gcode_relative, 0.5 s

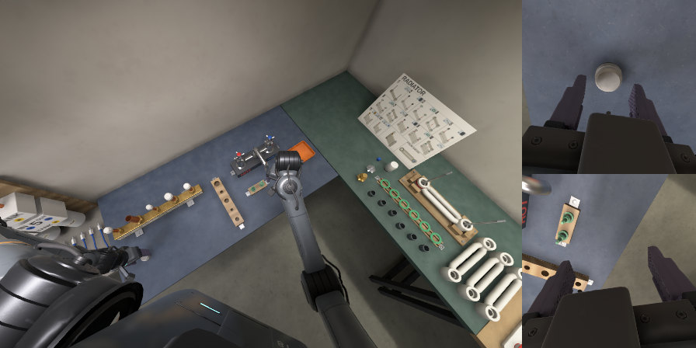R 462 33 231, 0 0 -100, 0 -100 0, 94. L -41 505 53, 0 0 -100, 81 -58 0, 56. Base. Head 22 69. Camera 212 21 945, 34 14 -93, 37 -93 0

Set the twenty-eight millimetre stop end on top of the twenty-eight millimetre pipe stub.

T2 G91 G1 X-0.3 Y0.1 Z-25.8
